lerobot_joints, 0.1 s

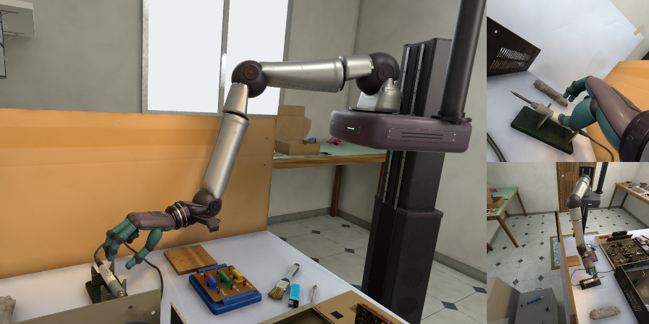R joints 4 96 19 68 -36 -54 -7, 695 197 101, 56 32 -77, 66 38 64, 36, tips 15 21 124, 24 72 125, 6 72 125, -10 40 66, -21 39 59. Torso joints 868. Base. Camera 552 877 465, -15 -97 -20, -99 14 7
{"j1.pos": 4.2, "j2.pos": 96.4, "j3.pos": 19.3, "j4.pos": 68.2, "j5.pos": -35.7, "j6.pos": -53.9, "j7.pos": -7.3, "grip.pos": 37, "thumb_x.pos": 14.8, "thumb_y.pos": 21.5, "thumb_z.pos": 124.4, "index_x.pos": 23.8, "index_y.pos": 72.5, "index_z.pos": 125.4, "middle_x.pos": 6.0, "middle_y.pos": 72.4, "middle_z.pos": 125.3, "ring_x.pos": -9.6, "ring_y.pos": 40.2, "ring_z.pos": 65.9, "little_x.pos": -21.0, "little_y.pos": 39.1, "little_z.pos": 59.2, "t1.pos": 867.8, "forward.pos": 0.0, "left.pos": 0.0, "turn_left.pos": 0.0}

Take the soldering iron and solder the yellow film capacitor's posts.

{"j1.pos": 3.8, "j2.pos": 97.8, "j3.pos": 19.2, "j4.pos": 66.2, "j5.pos": -36.1, "j6.pos": -53.5, "j7.pos": -6.7, "grip.pos": 37, "thumb_x.pos": 14.9, "thumb_y.pos": 21.4, "thumb_z.pos": 124.4, "index_x.pos": 23.7, "index_y.pos": 72.8, "index_z.pos": 125.4, "middle_x.pos": 6.0, "middle_y.pos": 72.2, "middle_z.pos": 125.3, "ring_x.pos": -9.7, "ring_y.pos": 40.4, "ring_z.pos": 65.7, "little_x.pos": -21.7, "little_y.pos": 38.8, "little_z.pos": 59.3, "t1.pos": 867.7, "forward.pos": -0.1, "left.pos": -0.3, "turn_left.pos": 0.0}
